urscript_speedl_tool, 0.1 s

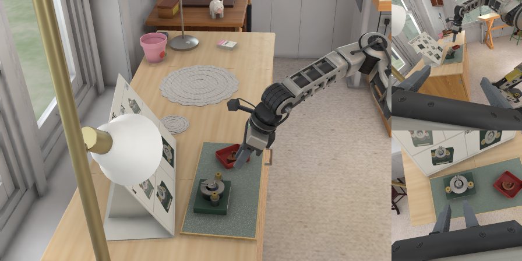R 66 847 1049, -43 90 6, 16 1 99, 27. L 83 762 509, -1 27 96, 89 44 -11, 110. Base. Camera 1015, -3 58 81, 100 5 0

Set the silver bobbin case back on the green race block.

halt
